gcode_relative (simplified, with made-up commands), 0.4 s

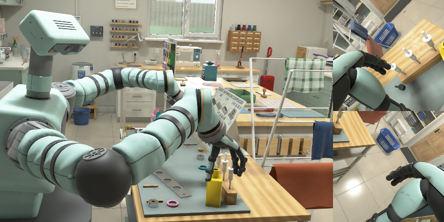R 494 -265 274, 0 0 -100, 94 33 0, 74, tips 12 -4 105, 20 83 105, 5 82 105. L 524 203 238, 0 0 -100, -99 -12 0, 74, tips 13 4 104, 20 -83 105, 5 -83 105. Base. Camera 198 -1082 631, 18 95 -24, 98 -17 5

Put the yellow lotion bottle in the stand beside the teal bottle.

T1 G91 G1 X0.2 Y-0.4 Z-0.2 A0.0 B0.0 C0.0 S73.4
T2 G91 G1 X16.7 Y-32.4 Z-21.7 A0.3 B-0.2 C16.0 S74.2
